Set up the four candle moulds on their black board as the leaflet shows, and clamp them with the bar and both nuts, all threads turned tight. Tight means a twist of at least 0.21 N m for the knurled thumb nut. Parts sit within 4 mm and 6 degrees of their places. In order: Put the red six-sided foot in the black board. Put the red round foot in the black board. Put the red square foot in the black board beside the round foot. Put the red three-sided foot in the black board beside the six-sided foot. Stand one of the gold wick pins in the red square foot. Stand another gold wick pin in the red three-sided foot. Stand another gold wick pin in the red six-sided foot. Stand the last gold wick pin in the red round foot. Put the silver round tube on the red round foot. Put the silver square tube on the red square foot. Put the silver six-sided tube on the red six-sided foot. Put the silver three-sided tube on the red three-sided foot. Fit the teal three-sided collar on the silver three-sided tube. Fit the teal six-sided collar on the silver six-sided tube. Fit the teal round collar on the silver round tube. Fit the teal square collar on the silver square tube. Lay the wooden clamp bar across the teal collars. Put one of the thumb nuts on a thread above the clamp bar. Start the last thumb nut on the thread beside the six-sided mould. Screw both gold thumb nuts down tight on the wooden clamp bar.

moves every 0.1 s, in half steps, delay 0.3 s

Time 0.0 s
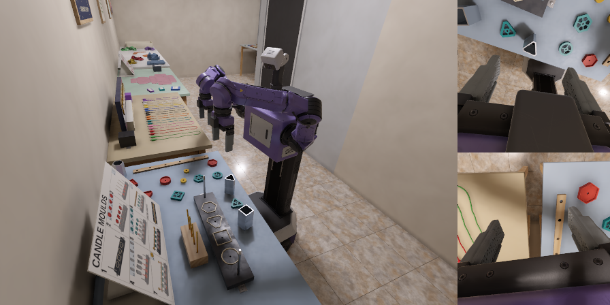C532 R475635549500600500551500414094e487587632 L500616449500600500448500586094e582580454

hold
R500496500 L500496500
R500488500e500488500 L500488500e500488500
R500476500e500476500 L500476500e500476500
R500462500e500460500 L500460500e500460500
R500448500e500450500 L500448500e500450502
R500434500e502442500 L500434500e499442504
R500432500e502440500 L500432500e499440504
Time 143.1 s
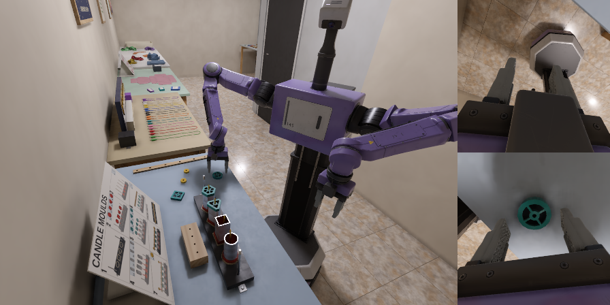C532 R495676484500600500400500497074e485569549 L588639385500600500432500574051e666553385

R502514500
hold
hold
hold
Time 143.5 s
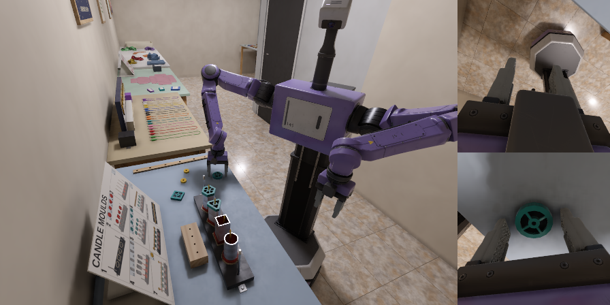C532 R494681484500600500400500497074e483571546 L588639385500600500432500574051e666553385

R500500500498500500473
hold
hold
hold
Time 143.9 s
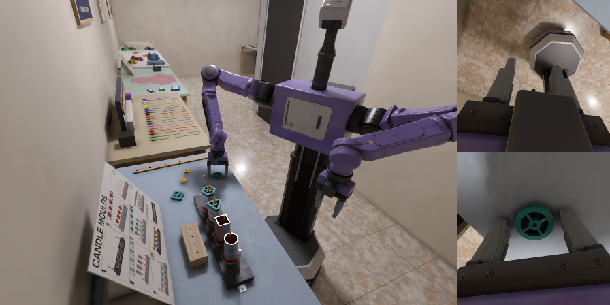C532 R495682484500600500400500497074e483572546 L588639385500600500432500574051e666553385

hold
R500500500500500500493
R500500500500500500504
hold
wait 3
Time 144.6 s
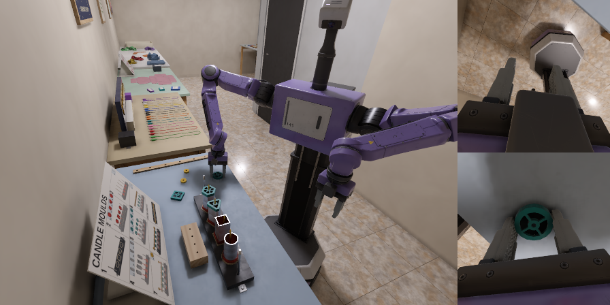C532 R495682484500600499400500497051e483572546 L588639385500600500432500574051e666553385

R500482500
R501462496
R507442482
R516432467
R529432438502500500500
R541436413
R552442393
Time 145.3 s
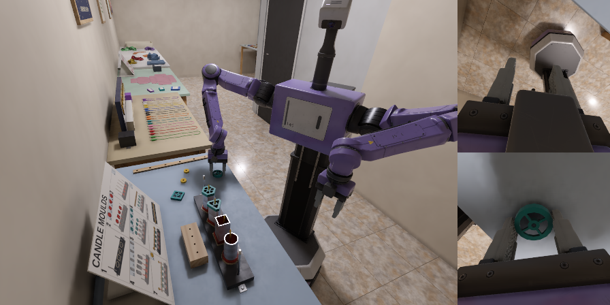C532 R495676482500600499400500497051e484569548 L588639385500600500432500574051e666553385

R558444384
R562444379
R566442379
R566442379
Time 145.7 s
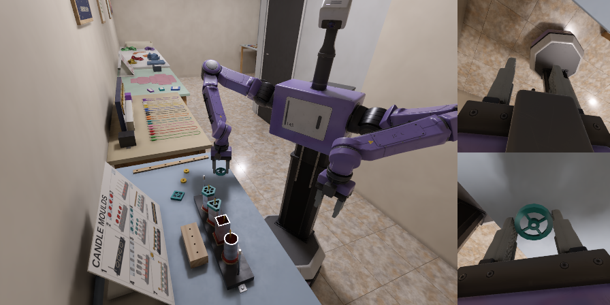C532 R500667472499600500400499497051e483564538 L588639385500600500432500574051e666553385

R563442377498502498500
R563442377
R561442377
R562442379
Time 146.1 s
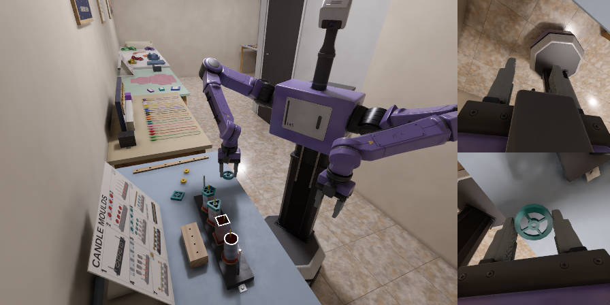C532 R509659453499600501400499497051e485559520 L588639385500600500432500574051e666553385

R562442379
R562442379
R562442379
R560444382
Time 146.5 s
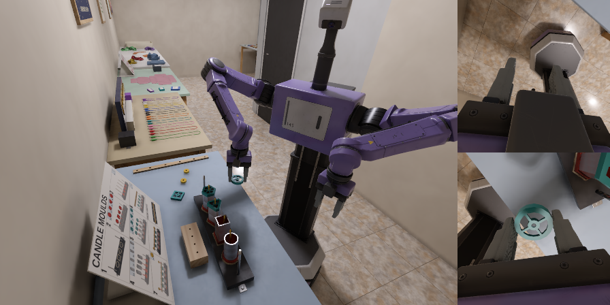C532 R519649432500600500400500498051e492556499 L588639385500600500432500574051e666553385

R557446388
R548454406
R538466428
R524478455
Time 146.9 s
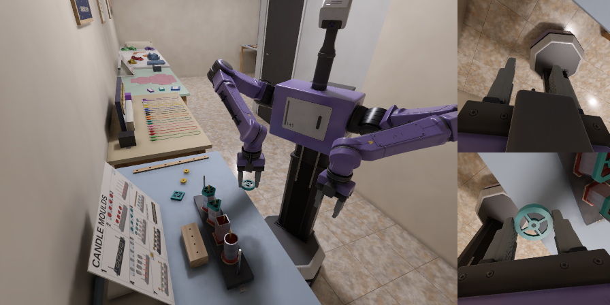C532 R527641415500600500400500498051e498556488 L588639385500600500432500574051e666553385

hold
hold
hold
hold
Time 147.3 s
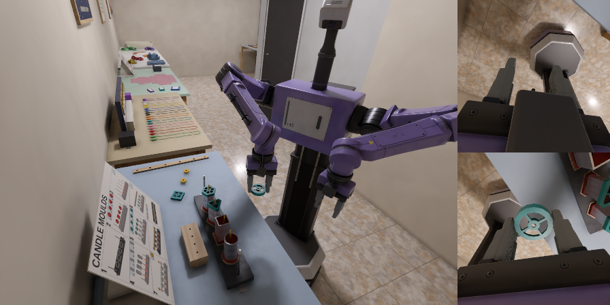C532 R534635402500600500400500498051e507557478 L588639384500600500432500574051e666553385

B501500500
B509500500
B523500500
B538500500
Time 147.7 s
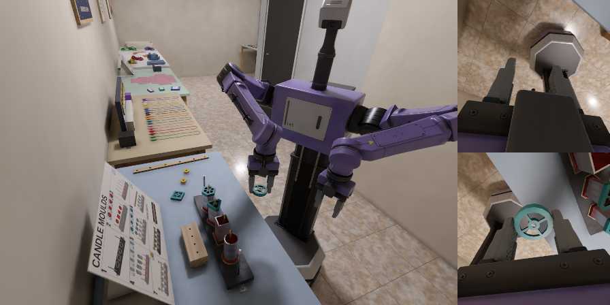C532 R534634401500600500400500498051e507557478 L588639385500600500432500574051e666553385

B549500500
B556500500
B556500500
B551500500
